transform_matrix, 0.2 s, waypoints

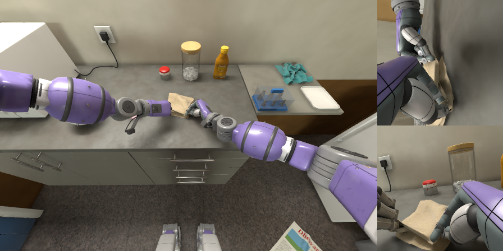R 521 9 925, 29 73 -62, 94 -8 34, 0, tips 9 58 115, 21 30 113, 6 47 63, -10 43 56. L 527 108 928, 71 0 -70, -1 100 -1, 0, tips 15 -40 124, 16 -54 125, 7 -45 63, -10 -43 56. Base. Head 0 54. Camera 93 0 1411, 58 0 -81, 0 -100 0
right matrix: -0.199 0.938 0.285 0.521 0.677 -0.079 0.732 0.009 0.708 0.339 -0.619 0.925; gripper: 0.000; thumb: 0.009 0.058 0.115; index: 0.021 0.030 0.113; middle: 0.006 0.047 0.063; ring: -0.010 0.043 0.056
left matrix: -0.701 -0.012 0.713 0.527 -0.014 1.000 0.003 0.108 -0.713 -0.008 -0.701 0.928; gripper: 0.000; thumb: 0.015 -0.040 0.124; index: 0.016 -0.054 0.125; middle: 0.007 -0.045 0.063; ring: -0.010 -0.043 0.056
base: 0.000 0.000 0.000
head: -0.001 0.950

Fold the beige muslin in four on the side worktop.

right matrix: -0.199 0.938 0.285 0.520 0.678 -0.078 0.731 0.007 0.707 0.339 -0.620 0.924; thumb: 0.014 0.062 0.114; index: 0.020 0.035 0.116; middle: 0.006 0.045 0.065; ring: -0.010 0.043 0.058
left matrix: -0.701 -0.015 0.713 0.526 -0.015 1.000 0.005 0.111 -0.713 -0.007 -0.701 0.927; thumb: 0.016 -0.048 0.121; index: 0.018 -0.046 0.122; middle: 0.007 -0.045 0.065; ring: -0.010 -0.043 0.058
head: -0.001 0.949
